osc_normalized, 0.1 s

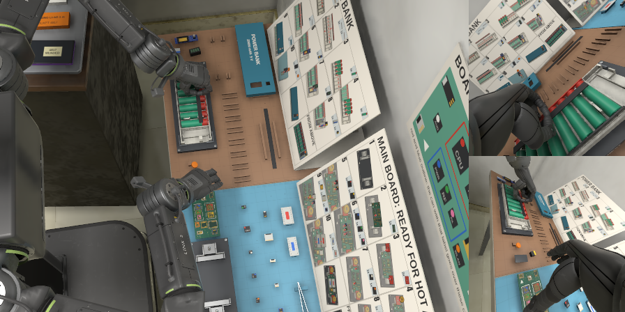R 411 27 936, 0 0 -100, 76 65 1, 81, tips 13 -10 103, 18 89 104, 3 90 105, -10 90 102, -24 88 86. L 454 309 880, 1 0 -100, -100 7 -1, 0, tips 14 -33 89, 17 -42 90, 5 -37 60, -8 -34 53, -18 -33 48. Base. Camera 417 -417 2140, 7 39 -92, 99 -16 1

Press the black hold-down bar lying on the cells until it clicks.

[0.000, 0.000, 0.000, 0.000, 0.000, 0.000, -1.00, 0.000, 0.000, 0.000, 0.000, 0.000, 0.000, 0.000, 0.000, 0.000, 0.000, 0.000, 0.000, 0.000, 0.000, 0.000, 0.002, -0.001, -0.003, 0.000, 0.000, 0.000, 1.00, 0.000, -0.011, -0.002, 0.001, 0.008, -0.002, 0.000, -0.001, -0.011, 0.000, 0.000, -0.008, -0.001, 0.000, -0.010, 0.000, 0.000, 0.000]
